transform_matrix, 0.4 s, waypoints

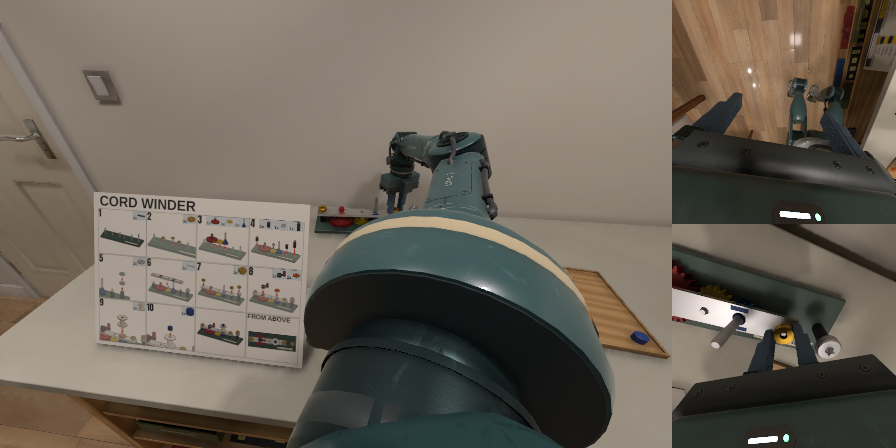R 185 -799 68, 0 2 -100, -64 -76 -2, 26. L 306 294 338, 0 0 -100, 0 -100 0, 110. Base. Head -66 34. Camera 66 -80 489, 34 -75 -56, -91 -41 0
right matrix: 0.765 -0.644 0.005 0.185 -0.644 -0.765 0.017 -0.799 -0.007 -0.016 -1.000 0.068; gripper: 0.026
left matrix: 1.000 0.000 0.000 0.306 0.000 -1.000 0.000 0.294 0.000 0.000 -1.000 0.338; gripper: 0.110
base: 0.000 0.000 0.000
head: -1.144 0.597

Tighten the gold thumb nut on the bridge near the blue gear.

right matrix: 0.059 -0.998 0.014 0.185 -0.998 -0.058 0.024 -0.799 -0.023 -0.016 -1.000 0.067; gripper: 0.016
base: 0.000 0.000 0.001
